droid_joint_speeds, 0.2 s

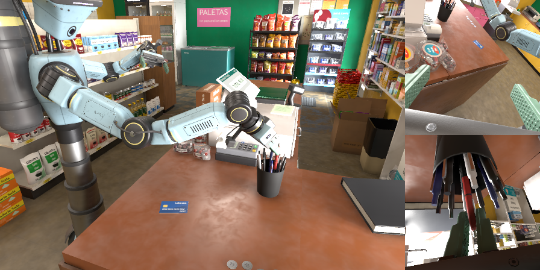R joints 53 42 8 53 -143 75 154, 604 -626 1079, 67 -5 -74, 8 100 0, 11. L joints 62 46 -42 102 -55 70 -27, 432 99 1233, -9 -93 -35, -95 -3 30, 110. Torso joints 362. Camera 97 -1183 1450, 38 83 -41, 91 -42 0

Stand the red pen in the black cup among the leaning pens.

[-0.16, -0.04, 0.04, -0.06, 0.04, -0.19, -0.06, 1.00, 0.00, 0.00, 0.00, 0.00, 0.00, 0.00, 0.00, 0.00, 0.000]
